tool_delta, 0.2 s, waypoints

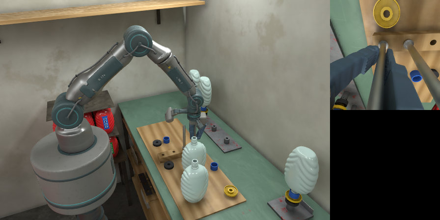R 113 772 1075, -1 99 11, -100 -1 -3, 13. Base. Camera 867, -2 49 87, 100 5 0

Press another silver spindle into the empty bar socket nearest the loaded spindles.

R500500500500500500487 B500500500
